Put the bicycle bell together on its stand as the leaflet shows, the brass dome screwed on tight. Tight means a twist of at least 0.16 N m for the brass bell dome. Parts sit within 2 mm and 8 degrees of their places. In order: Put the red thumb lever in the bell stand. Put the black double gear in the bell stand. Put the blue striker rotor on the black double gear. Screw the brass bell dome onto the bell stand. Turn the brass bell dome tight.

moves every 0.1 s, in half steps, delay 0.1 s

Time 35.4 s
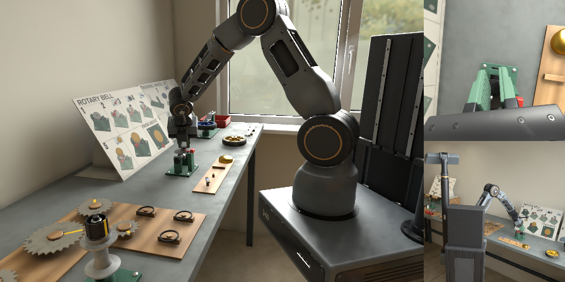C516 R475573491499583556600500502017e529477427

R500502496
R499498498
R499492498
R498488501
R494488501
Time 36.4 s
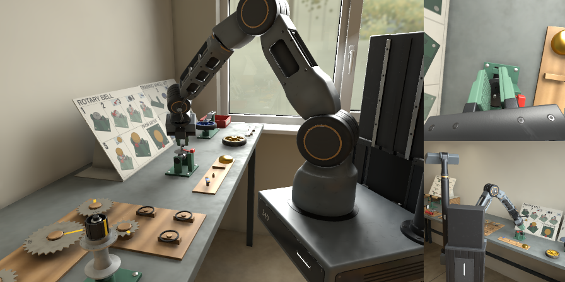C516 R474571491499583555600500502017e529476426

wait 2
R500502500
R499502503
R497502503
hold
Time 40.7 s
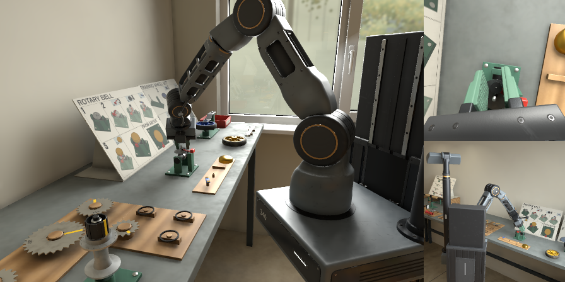C516 R474574491499583555600500502024e529476426

R505482496
R507470492
R512462483498498501500
R526466460494496501500
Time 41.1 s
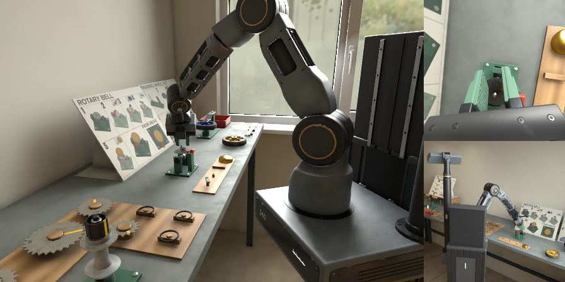C516 R474570491499583555600500502024e531475425

R539478436491496500500
R550500418488494499500
R555520409486492498500
R553544410484492499500
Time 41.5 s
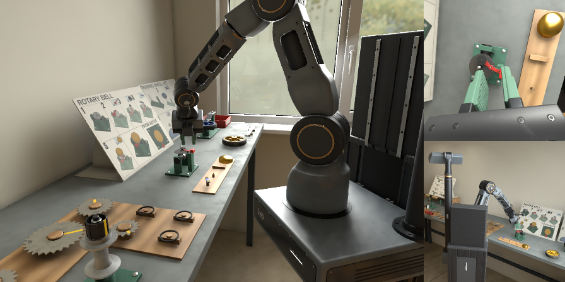C516 R482567478497587549600500506024e541469417

R549560416484492499500
R543568421484492499500
R536566431484492499500
R523554450486494498500
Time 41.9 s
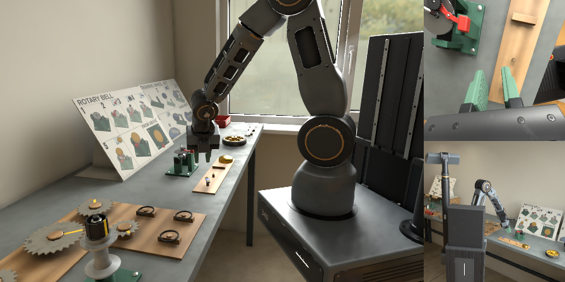C516 R494579458495592538599501513024e543468414

R514538472490496498500
R510518482
hold
hold
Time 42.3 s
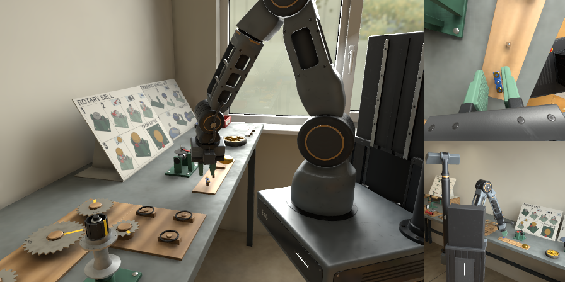C516 R495584454495594534599500514024e542468414

hold
hold
R499504503
R501504502
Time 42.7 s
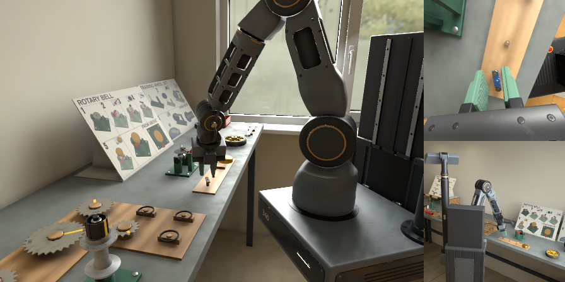C516 R495584454495594534599500514024e542468414

R499504503
R497506503
R496504502
hold
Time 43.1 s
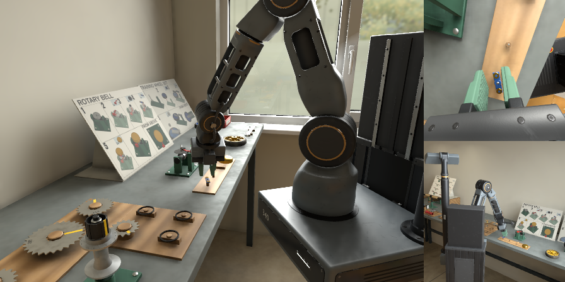C516 R495584455495594534599500514024e541469415

hold
hold
R502506499500498500500
R503510501
R503518501502498499500
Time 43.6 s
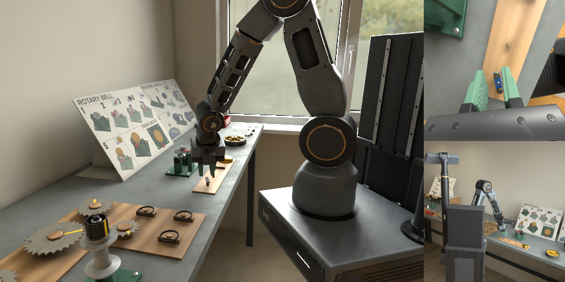C516 R495585455495594534599500515024e540469415

R502524499
R502524499
R502518499
hold
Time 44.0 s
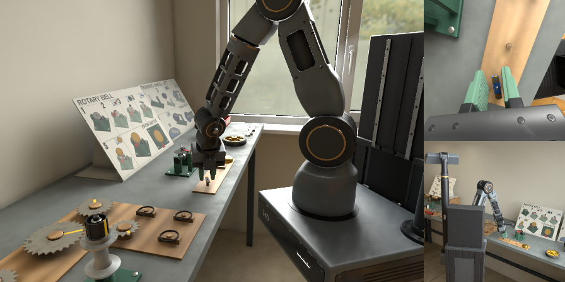C516 R495589455495594535599500516024e537470417

hold
hold
R500504500500500500485
hold
hold
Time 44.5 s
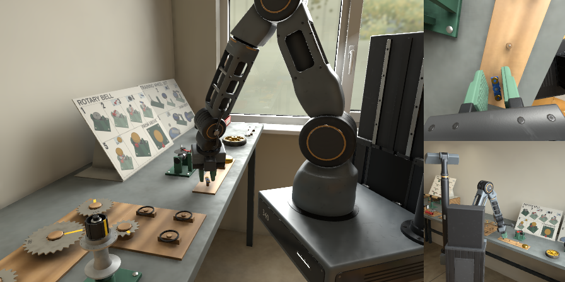C516 R495589455495594535599500516024e537470417

hold
hold
hold
hold
R501502497501500502497
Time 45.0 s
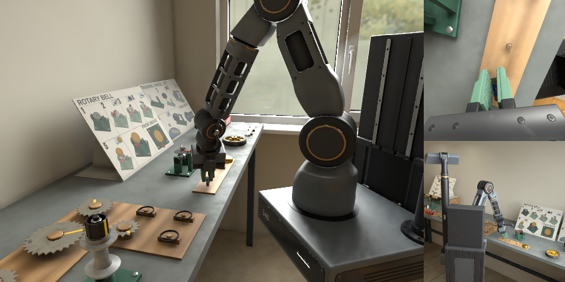C516 R495589455495594535599500516011e537470417

hold
hold
hold
R500496500
R500488500
